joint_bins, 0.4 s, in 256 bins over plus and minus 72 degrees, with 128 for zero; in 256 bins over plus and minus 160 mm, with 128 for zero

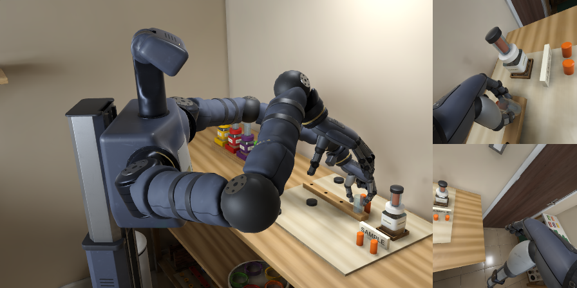R joints 110 45 -76 116 -100 97 -111, 486 -149 389, 0 0 -100, 100 0 0, 96, tips 15 -12 123, 21 106 124, 4 106 125, -13 107 122, -28 104 102. L joints 71 53 -84 89 61 -47 30, 628 273 74, 0 0 -100, -97 25 0, 25, tips 15 -25 124, 24 -65 126, 6 -66 125, -10 -40 64, -21 -39 58. Torso joints 670. Base. Camera 323 -1098 857, -10 92 -39, 99 9 -5

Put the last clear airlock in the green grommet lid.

128 128 128 128 128 128 128 255 128 128 128 128 128 128 128 128 128 128 128 128 128 128 128 135 140 134 139 139 118 121 25 128 124 126 128 131 127 128 131 127 128 128 125 128 128 127 128 128 128 128
